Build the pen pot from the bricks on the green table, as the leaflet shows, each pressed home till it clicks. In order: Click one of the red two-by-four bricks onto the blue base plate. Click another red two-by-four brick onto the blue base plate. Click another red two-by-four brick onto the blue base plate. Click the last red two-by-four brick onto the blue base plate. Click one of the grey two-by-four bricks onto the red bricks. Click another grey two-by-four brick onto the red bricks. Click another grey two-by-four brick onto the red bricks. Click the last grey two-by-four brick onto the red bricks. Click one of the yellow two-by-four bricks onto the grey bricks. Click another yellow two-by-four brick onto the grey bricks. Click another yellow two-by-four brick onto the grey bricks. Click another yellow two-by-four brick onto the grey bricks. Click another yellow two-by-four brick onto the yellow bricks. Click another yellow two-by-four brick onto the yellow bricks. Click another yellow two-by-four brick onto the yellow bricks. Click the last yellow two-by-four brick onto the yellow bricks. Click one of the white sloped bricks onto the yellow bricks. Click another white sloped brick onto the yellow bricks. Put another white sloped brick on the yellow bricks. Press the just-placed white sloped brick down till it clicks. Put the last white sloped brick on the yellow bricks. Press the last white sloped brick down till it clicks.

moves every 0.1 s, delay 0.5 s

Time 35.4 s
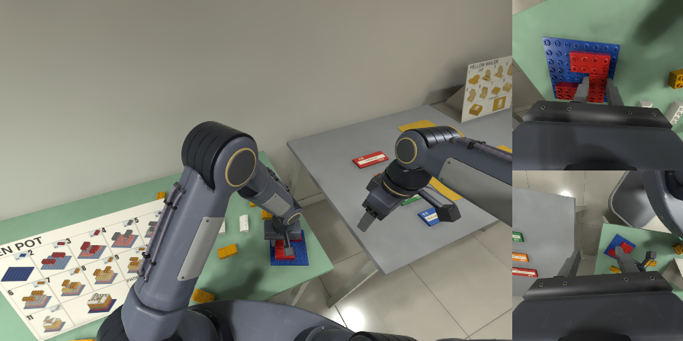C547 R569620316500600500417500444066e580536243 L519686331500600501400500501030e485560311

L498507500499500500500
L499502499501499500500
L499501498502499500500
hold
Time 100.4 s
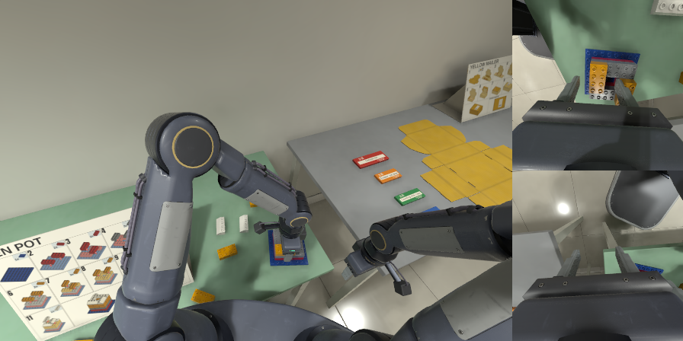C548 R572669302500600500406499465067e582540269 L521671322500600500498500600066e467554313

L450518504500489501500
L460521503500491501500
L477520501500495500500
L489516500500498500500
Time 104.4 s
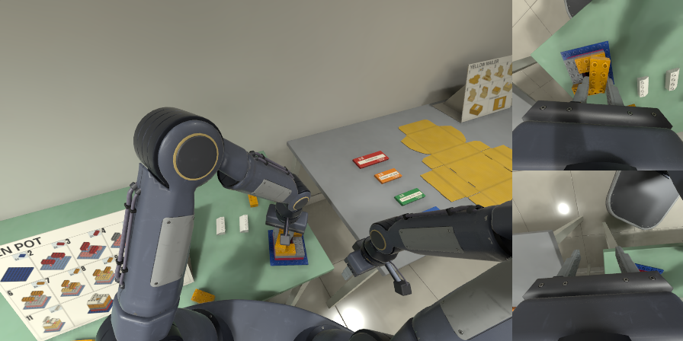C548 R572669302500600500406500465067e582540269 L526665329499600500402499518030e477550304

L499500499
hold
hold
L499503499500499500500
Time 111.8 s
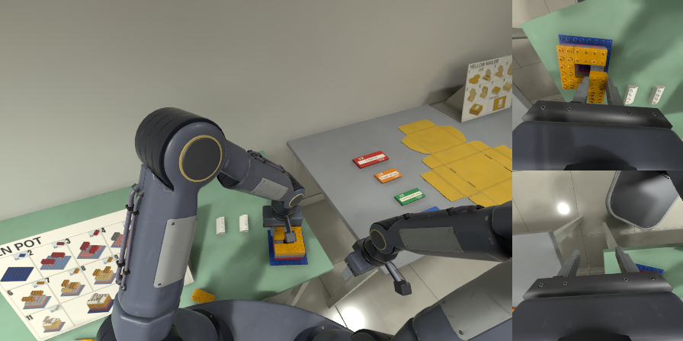C548 R572669302500600500406499465067e582540269 L518668331500600500400500499030e476550304

hold
hold
L498499499
hold
hold
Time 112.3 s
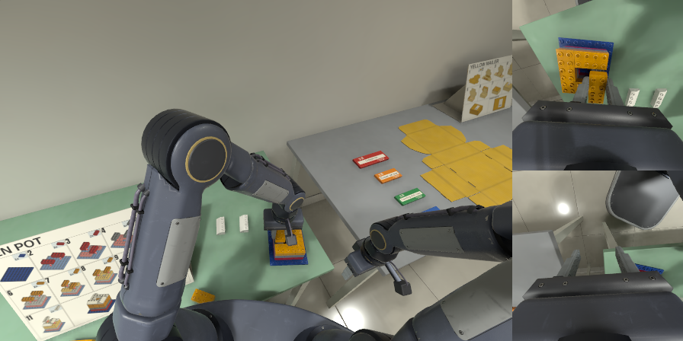C548 R572669302500600500406499465067e582540269 L519669330500600500400500498030e476550304

hold
L499503500
L498507501500499500500
L498510500
L499510499
L500508498
L501507498
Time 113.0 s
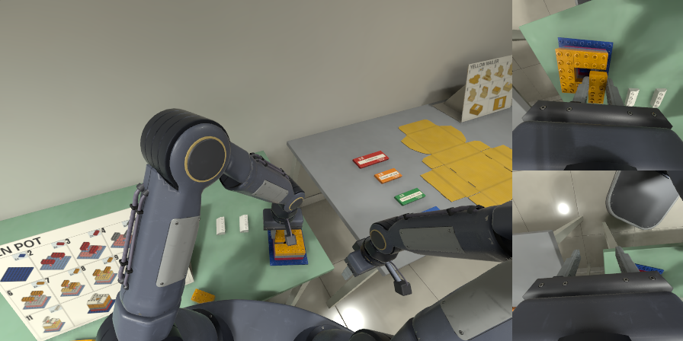C548 R572669302500600500406499465067e582540269 L518669330500600500400500499030e476550305

L501506498
L500505498
L499506498
L498509498
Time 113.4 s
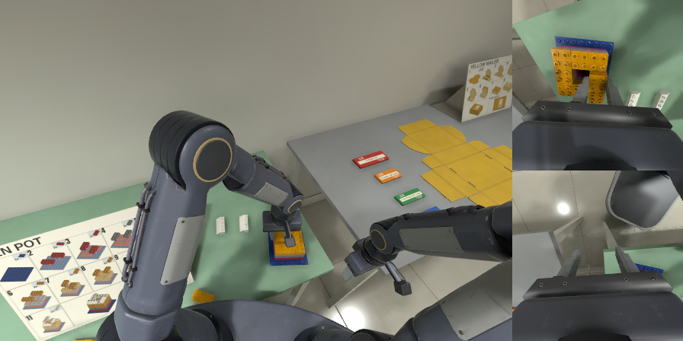C548 R572669302500600500406499465067e582540269 L518673330500600500400500498030e478552306

L498511499498500500500
L497513500497500500500
L497512500496499500500
L497512501496499500500
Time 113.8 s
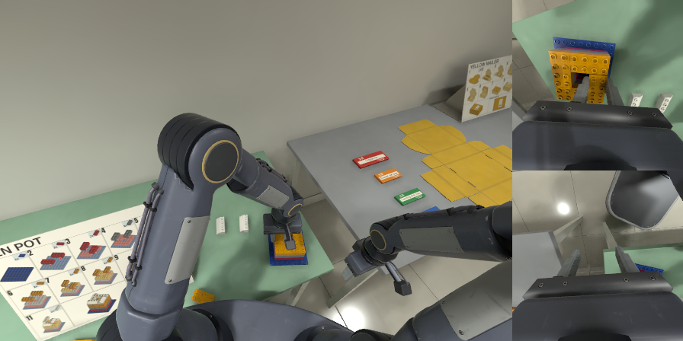C548 R572669302500600500406499465067e582540269 L519676330500600500400500498030e480553307

L497512501497499500500
L497511501498500500500
L498507500
L499502498501499500500
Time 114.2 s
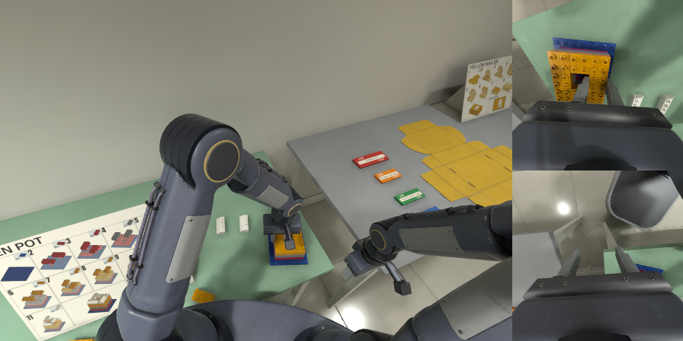C547 R572669302500600500406499465067e582540270 L519677331500600498400500498030e479554309

L499501498
hold
hold
hold
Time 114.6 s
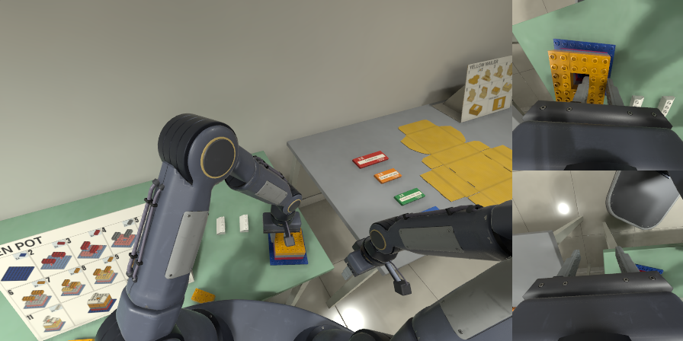C547 R572669302500600500406499465067e582540269 L519677331501600494400500498030e478555311

L499500499501500500536
hold
L499499499
hold
L499497500
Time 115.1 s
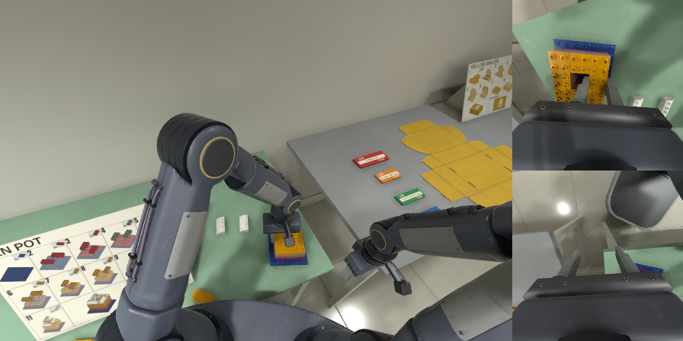C548 R572669302500600500406499465067e582540268 L518677330501600495400500497030e478555310

R498500500 L500495500
R494500508 L500488500502500500500
R487499518 L496481501503500500500
R478499533 L480480510502499500500
R470500545 L462484520
R465501552 L450492527500498500500
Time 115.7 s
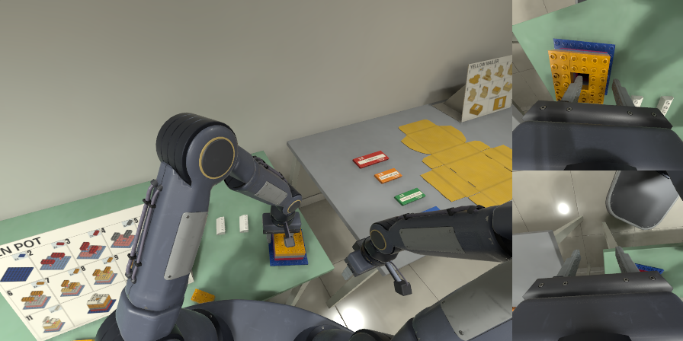C548 R572669302500600500406499465067e582540269 L518676330500600495400500497066e478554309

R465502551 L447500528
R465503552501500500500 L446503528500498501500
R466503552 L447503528500498501500
R466504552 L447503528501498500500e467506510
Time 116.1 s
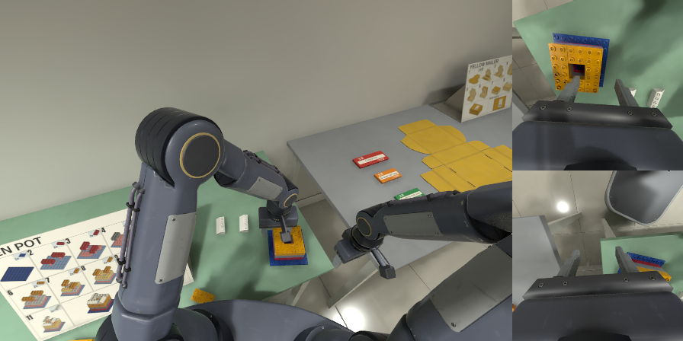C548 R563669316500600499406499465067e578543280 L510668335500600498400500496066e469549307

R467504551 L447504528501498500500
R466504552 L446504528501498500500
R466505551 L447503526501498500500
R466505551 L445503524500498501500
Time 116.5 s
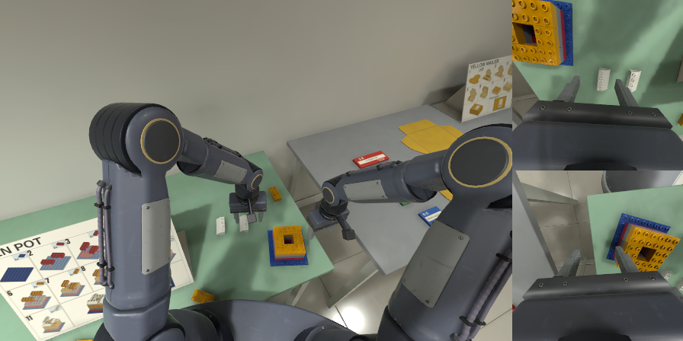C548 R549671339500600499406500465067e570550296 L487669348500600498400500493066e455550310

R467506551 L444503522500498501500
R470512547 L444504520501498500500
R475517539 L443504517501498500500
R485518525 L442503516501498501500
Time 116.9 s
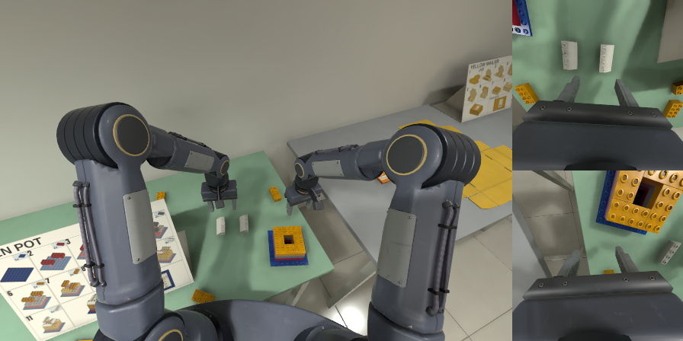C548 R534673362500600499406500465067e560561310 L465671360501600499400501490066e442553313

R494516511 L441503515501498501500
R500508503 L443504515500498500500
R501502500 L443505515500497500500
L451511513
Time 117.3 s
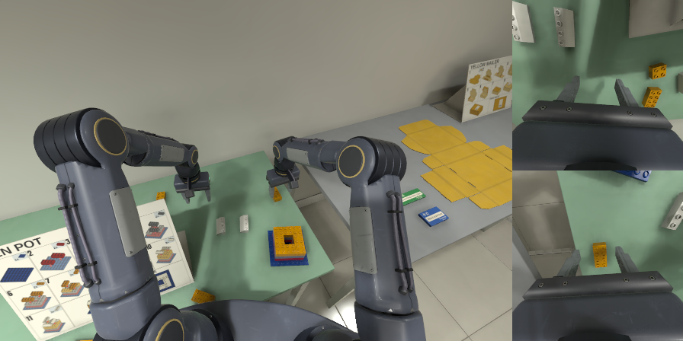C548 R522678382500600499406500465067e550578321 L440673369501600499401501488066e431558315

L459516510501499501500
L475517506501499501500
L490514503
L498508500
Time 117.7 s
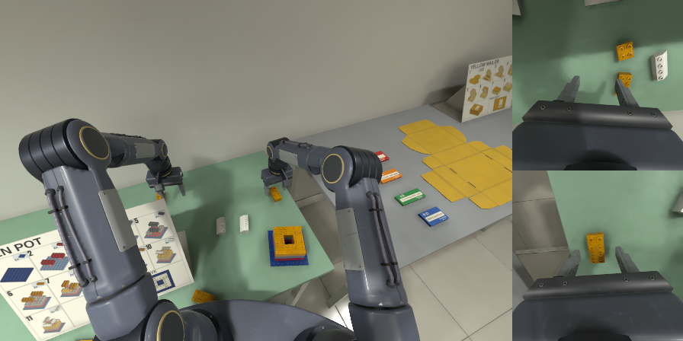C548 R520683385500600500406500465067e548583324 L415675376501600499401500484066e420565317

hold
L501499499
hold
hold
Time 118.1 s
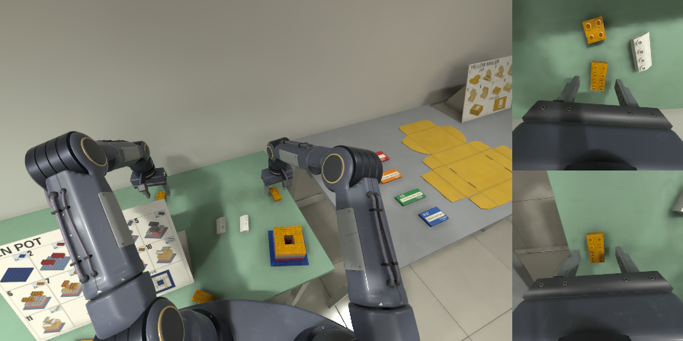C548 R520683385500600500406500465067e548583323 L402682380500600500401500483066e415573320

hold
R502500499 L502498499
L503498499
R502499499
hold
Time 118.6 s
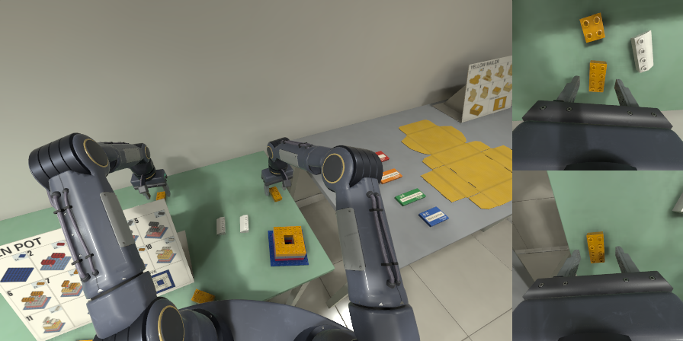C548 R520683385500600500406500465067e548583323 L402683380500600500401500483066e415574321

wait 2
R501509499500500500460
R501518500500500500460
R501513500500500500460
R501504499
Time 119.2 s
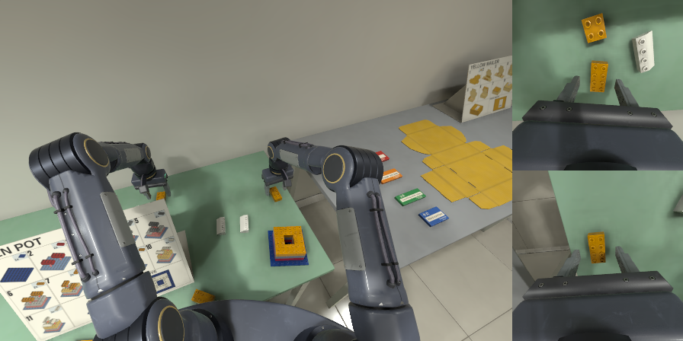C548 R520683385500600500406500465067e548583323 L403682380500600500401500483066e415573321

hold
R501499499500500500460
R500499499500500500461
R500497499
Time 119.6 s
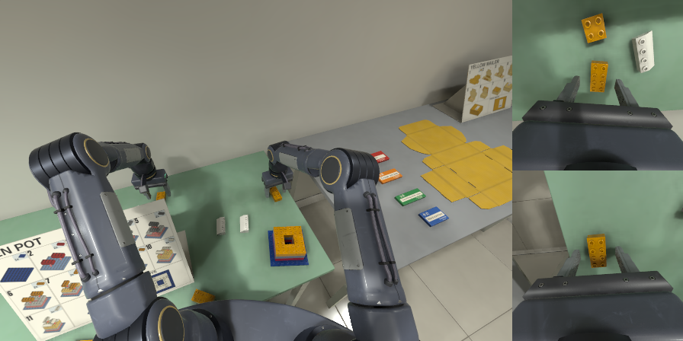C548 R521688385500600500406500465067e548586325 L403683380500600500401500483066e415573320

R501488498
R502476495501501500500
R506464480501504500500
R511459463500507500500
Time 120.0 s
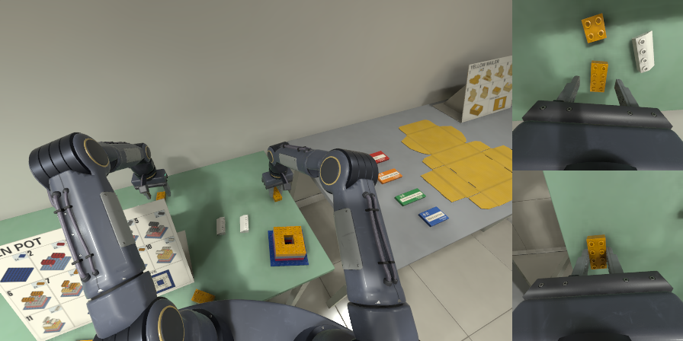C548 R521688385500600500406500465031e548586325 L403682380500600500401500483066e415573321

R515468449499509500500e520453471
R518479441499510500500
R520485437499511500500
R519487435499512500500
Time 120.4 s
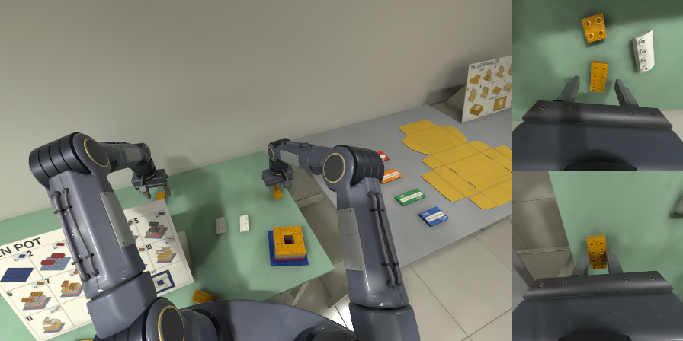C548 R522678381500600501405500468031e549577321 L403683380500600500401500483066e415573320

R518492439499512500500
R516496446499510500500
R512502460499507500500
R507507478500504500500
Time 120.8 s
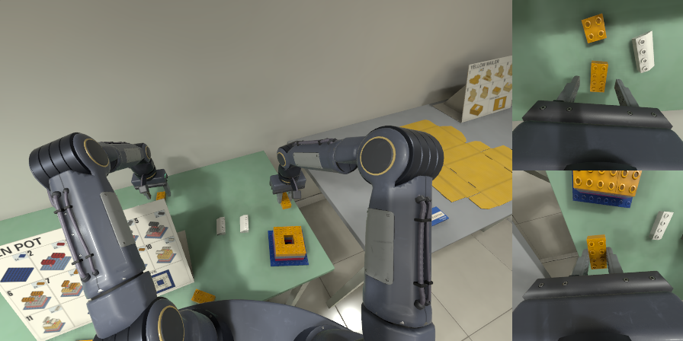C548 R528668358500600501402500482031e557557306 L403683380500600500401500483066e415573321

R504507491
R501502497
hold
hold
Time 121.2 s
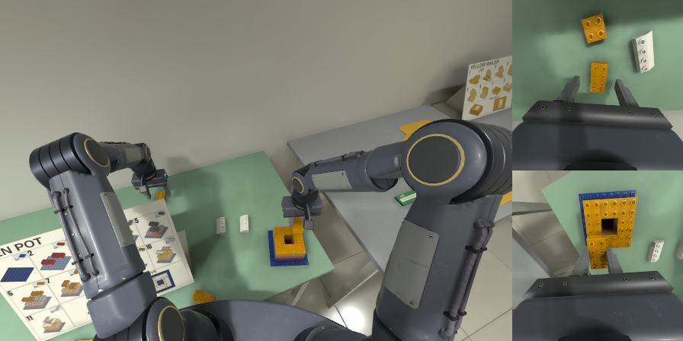C548 R534666336500600500400500496031e561546294 L403682380500600500401500483066e415573321

R501502499
R500505498500499500500
R500506498
R501505499
R501504499
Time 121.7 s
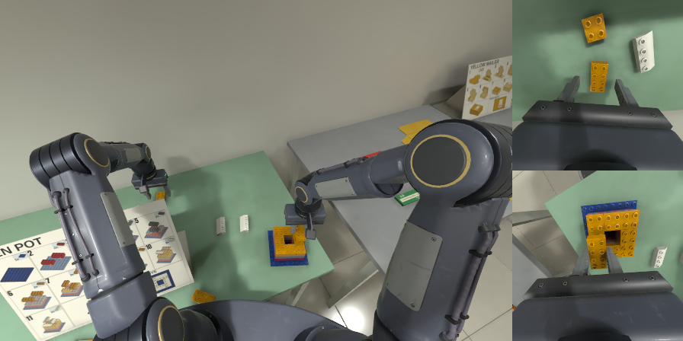C548 R535668333500600500400500498031e560546293 L403682380500600500401500483066e415573321

R501504499
R501506499
R501508498
R501510498
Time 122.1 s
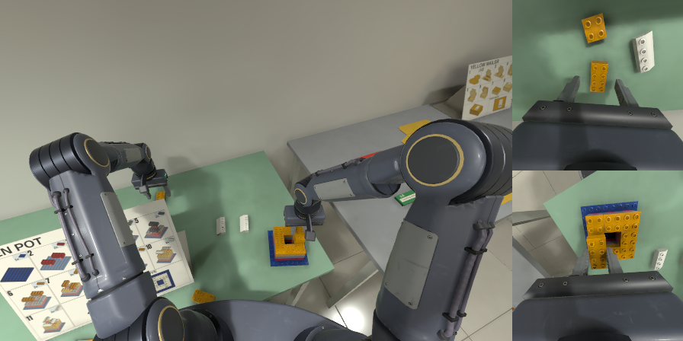C548 R535670333500600500400500497031e559547295 L403682380500600500401500483066e415573321

R501511497
R501509497
hold
R501505498
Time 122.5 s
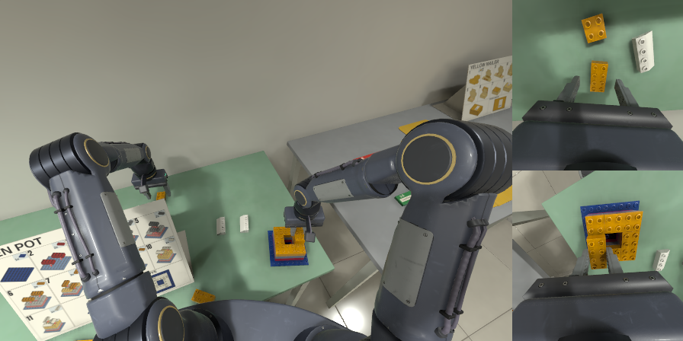C548 R535671333500600500400500497031e559548296 L403682380500600500401500483066e415574321

R501501499
R501500499
hold
hold
hold
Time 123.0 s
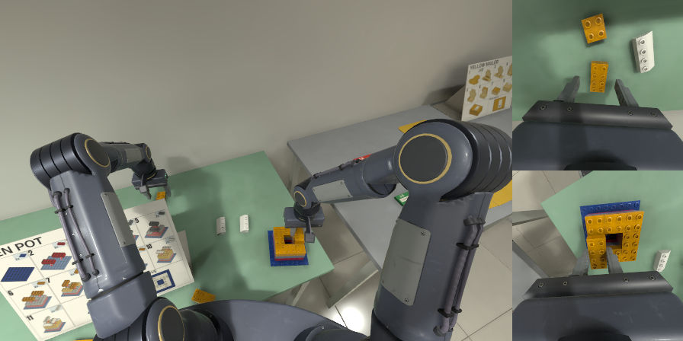C548 R535672333500600500400500497031e559548296 L403683380500600500401500483066e415574321

R501499499499500500536 L500509498500499500460
L499517498500499500460
R500499499 L499514499500499500460
hold
R500497499 L501499499500500500460
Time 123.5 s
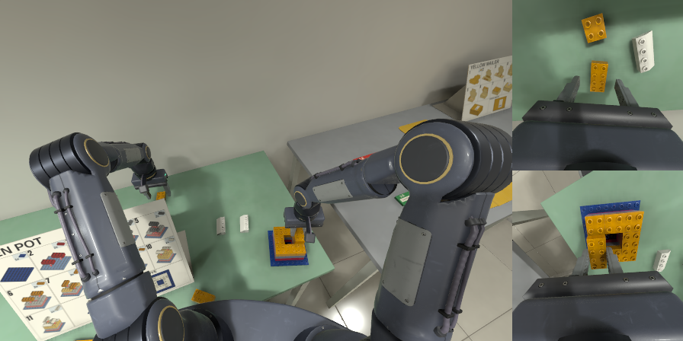C548 R535672333500600500400500497031e559548296 L403682380500600500401500483066e415573321

R501495499 L501498499500500500460
R501487499 L501499499500500500465
R504480497 L501497499
R520480486501501500500 L501489498
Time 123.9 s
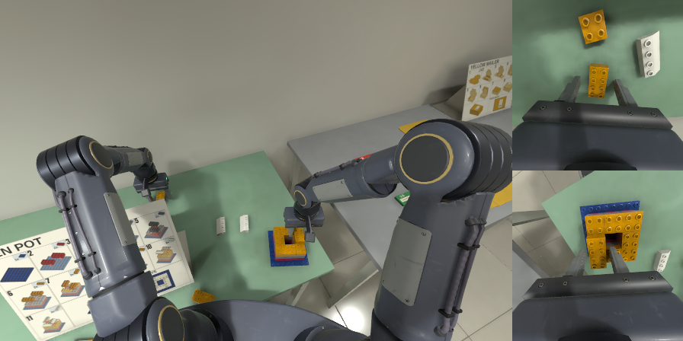C548 R535672333500600500400500497059e559548296 L402688380500600500402500481049e414577323

R537485474500503500500 L504478498
R548492468500503501500 L515465496501501500500
R552499466500503500500 L529458494
R552503465500504500500 L544467490500501500500
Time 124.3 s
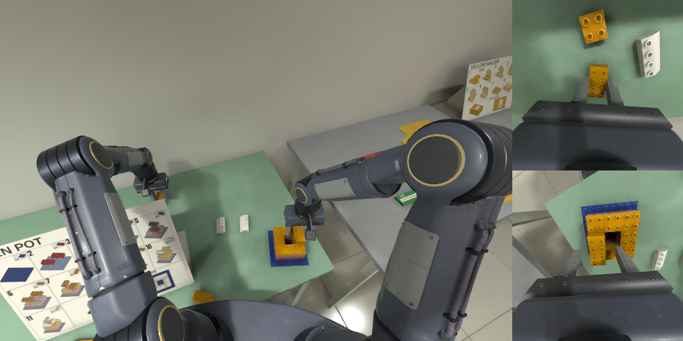C548 R536666333500600500400500497067e561546292 L402687380500600500402500482030e414576322

R552503465500504500500 L555480487499502500500
R548503468500503500500 L559489484499503500500
R542503471500502499500 L560493481e521484493
R531502478499502499500 L559494478500502500500
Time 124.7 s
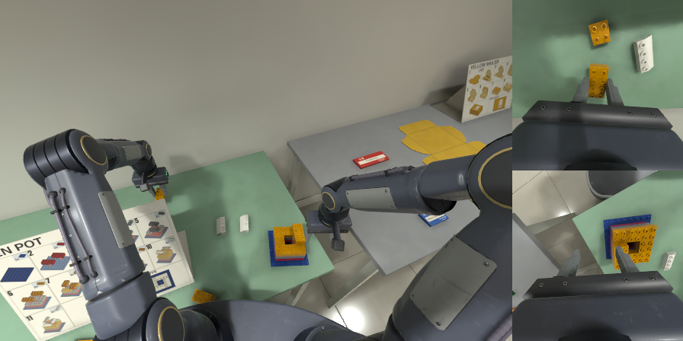C548 R554663321500600500400500501067e572540278 L408674379500600501402500482030e418567318

R519500487 L557494475500502500500
R509500494 L556494472500502500500
L554494470500502499500
L554494468500503499500
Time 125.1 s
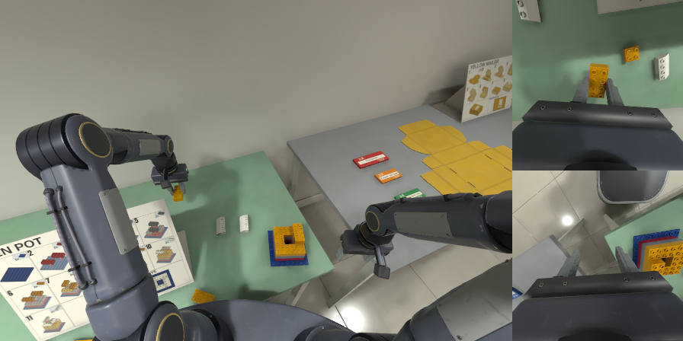C548 R574664306500600501400500506067e580539265 L433668372500600500401500485030e428557314

L554494469
L554494469500502500500
L553494469499503500500
L553494469
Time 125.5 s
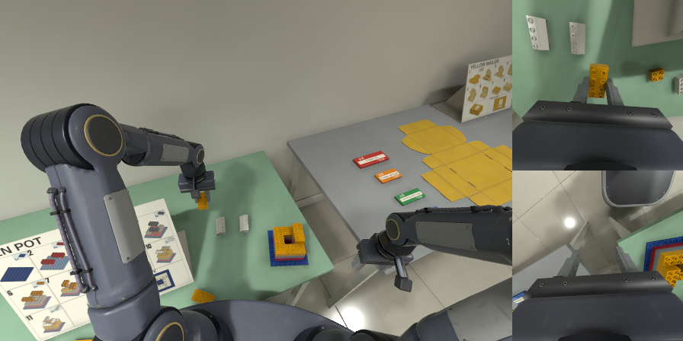C548 R579664303500600500400500507067e581539263 L458666360500600500401500489030e438550310

L555495469500502499500
L555495469500503499500
L554495469
L550498471500502500500
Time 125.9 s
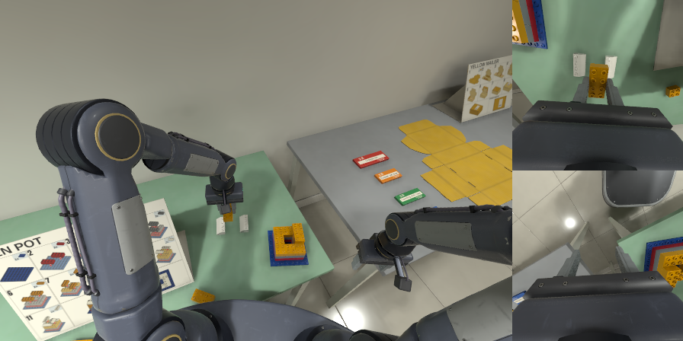C548 R579664303500600500400500507067e581539263 L481663347500600500400500492030e449546306

L544502474500502500500
L529506483
L515508491
L505506496
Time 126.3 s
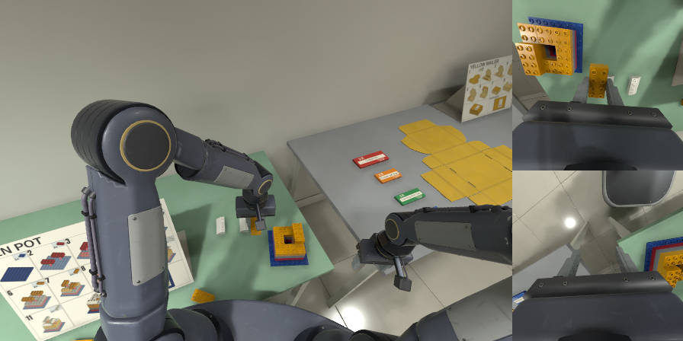C548 R579664303500600500400500507067e581539263 L505661333500600500400500496030e462544302

hold
hold
L499499500
hold
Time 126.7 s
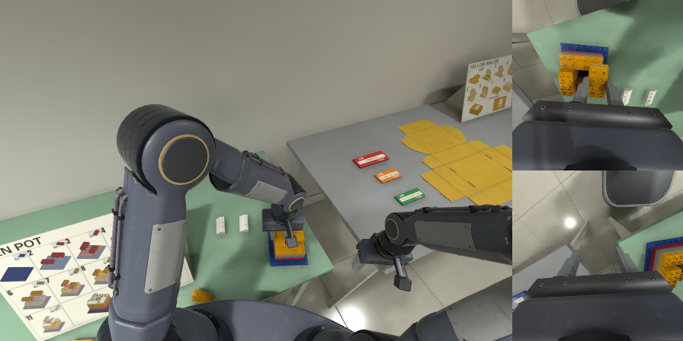C548 R579664303500600500400500507067e581539263 L518664326499600500400499497030e473546301

hold
R498499499 L498500499
L497500499
hold
hold
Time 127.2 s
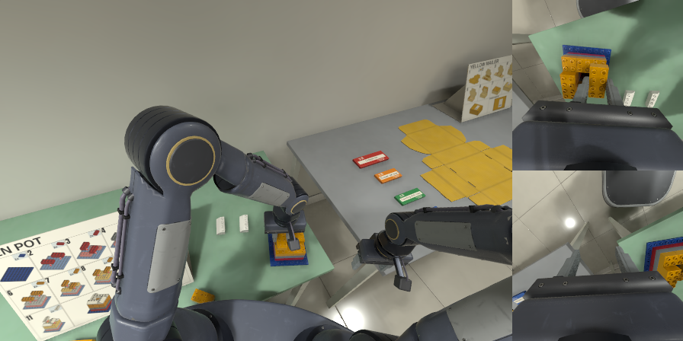C548 R579664303500600500400500507067e581539263 L519664325500600500400500497030e473546301

hold
L500506500
L500511500
L500511500500499500500
L499508499
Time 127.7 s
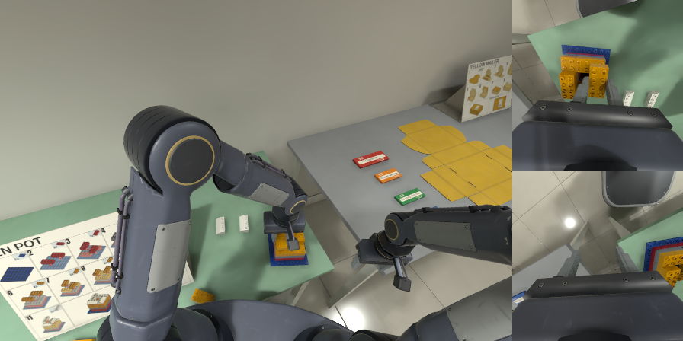C548 R579664303500600500400500507067e581538263 L518664325500600500400500497030e473546301

L499506499
L500504499
L500504499
L499504499
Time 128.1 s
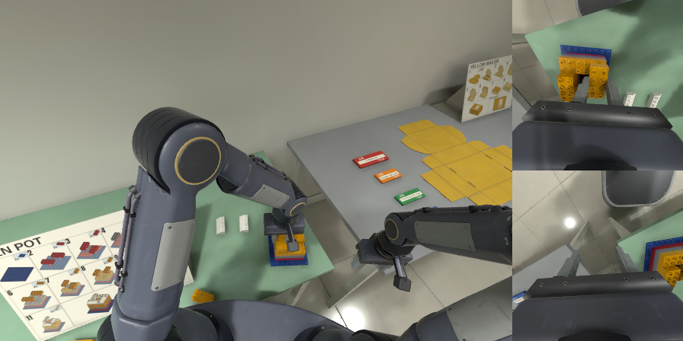C548 R579664303500600500400500507067e581539263 L518668326500600500400500497030e475548302

L498506499
L498509498
L497511498e503506507
L497512498
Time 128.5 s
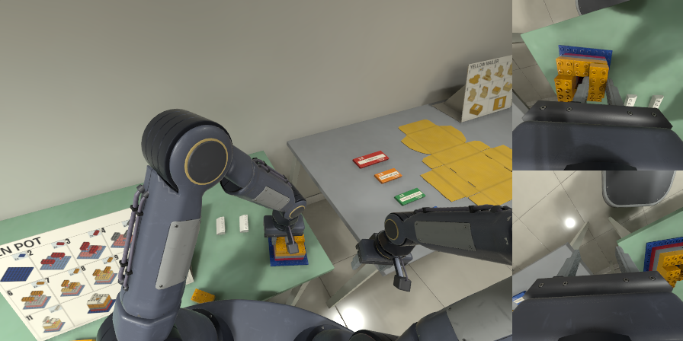C548 R579664303500600500400500507067e581538263 L519670325500600500400500496030e477549303

R499499500
hold
L498506498
L498502499
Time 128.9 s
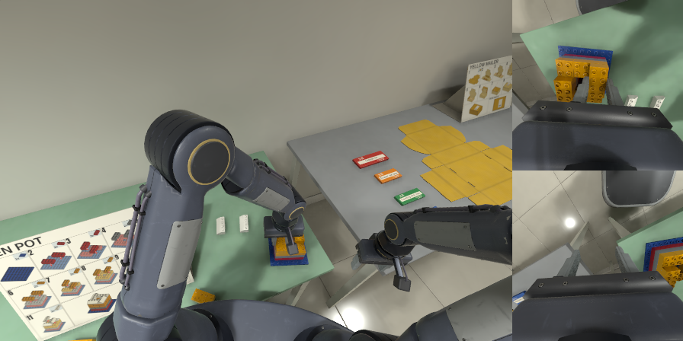C548 R579665303500600500400500507067e581539264 L519672326500600500400500497030e477550304

L498501499
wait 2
L499500499500500500536
hold
L499499499
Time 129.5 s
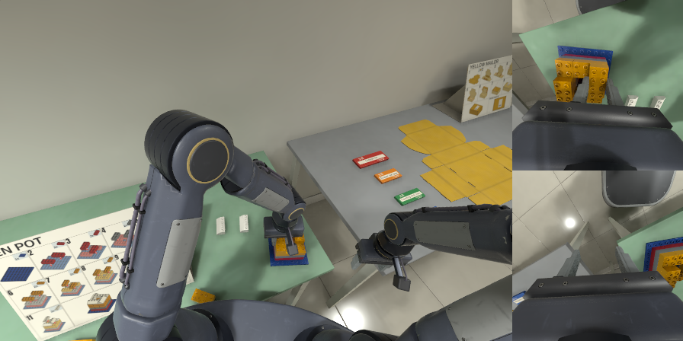C548 R579664303500600500400500507067e581539263 L519672326500600500400500497030e477550304

hold
L499497499
L499495499
L499487499
L495480498500498500500
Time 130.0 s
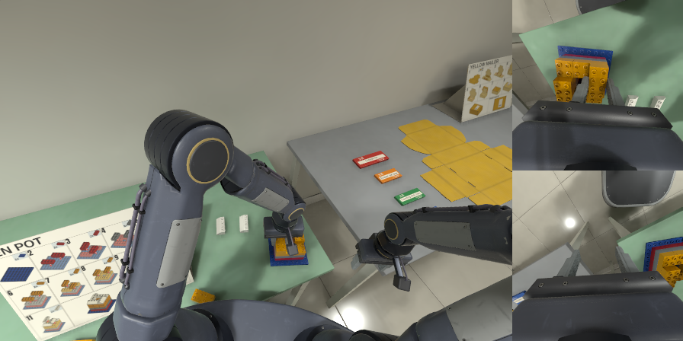C548 R579664303500600500400500507067e581539263 L519672325500600500400500497047e477550304

L475482493500487500500
L453490488500476500500
L443500485500471500500
L439507483500468500500
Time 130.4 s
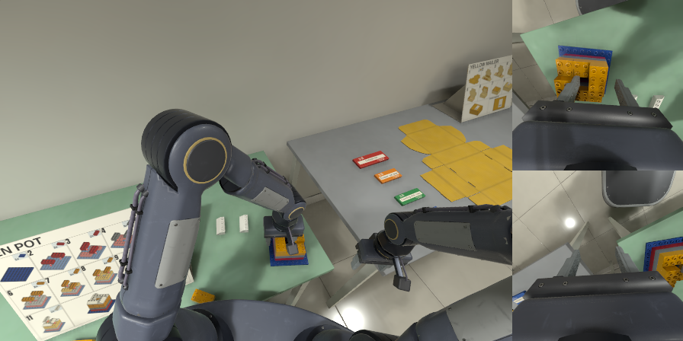C548 R579664303500600500400500507067e581539263 L518669325500600500400500497066e475549303

L439510483500468500500
L440510484500469500500
L444510485500471500500
L450509486500474500500
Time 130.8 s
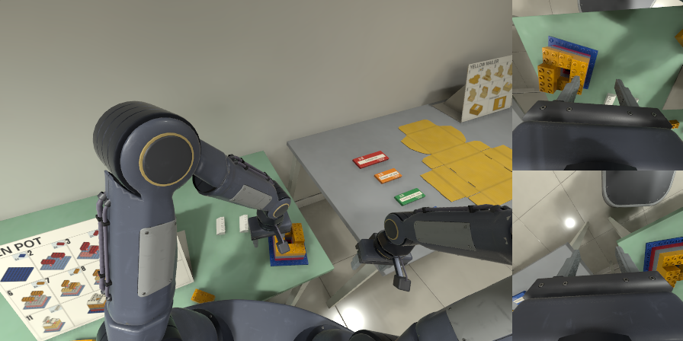C548 R579664303500600500400500507067e581539263 L502664321500600500406500467066e465542296

L463506490500481501500
L477504494500488501500
L490502497
L497500498
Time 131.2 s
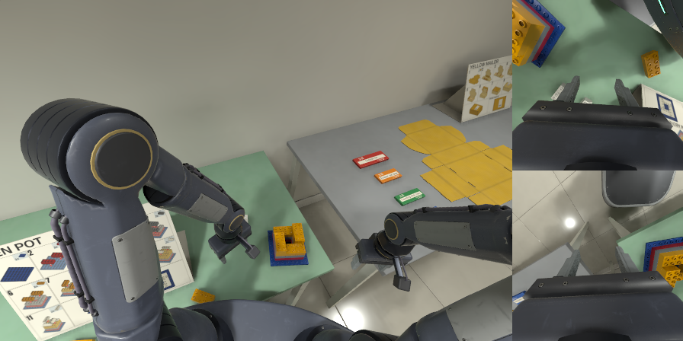C548 R579664303500600500400500507067e581539263 L476669315501600500431501427066e456538292

hold
L499499499500500500500
L499500500
hold
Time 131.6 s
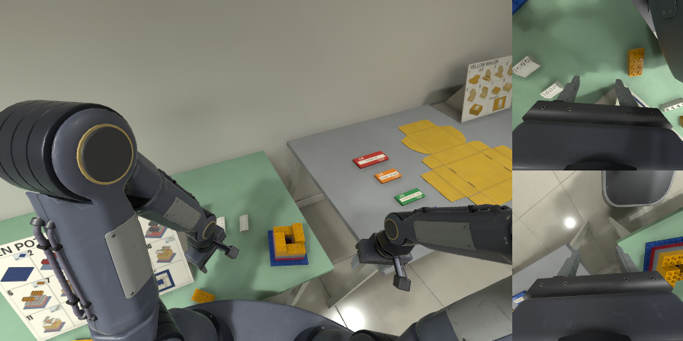C548 R579664303500600500400500507067e581539263 L465671312500600500447500415066e452538291

B500500501
L500499499 B496498511
B490494528
B484489543
